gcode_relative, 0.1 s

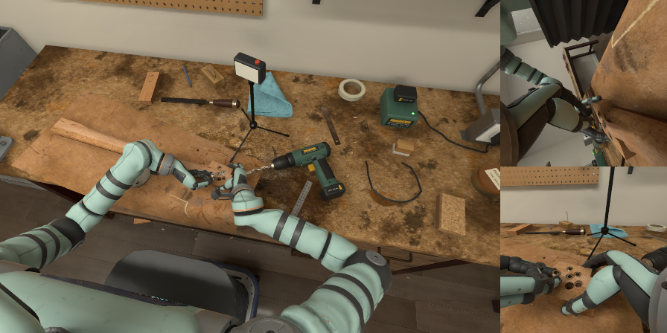R 423 -40 26, 17 69 -71, 97 -23 1, 67, tips 13 -2 105, 18 78 106, 4 78 106. L 403 -4 59, 53 -64 -56, 75 66 -5, 0, tips 12 -30 105, 13 -49 105, 5 -37 61. Base. Camera 119 -211 750, 44 12 -89, 20 -98 -4

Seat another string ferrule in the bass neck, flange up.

T1 G91 G1 X0.0 Y0.0 Z0.0 A0.0 B0.0 C0.0 S51.8
T2 G91 G1 X1.5 Y-3.5 Z-2.6 A-0.1 B-1.6 C-1.1 S0.0
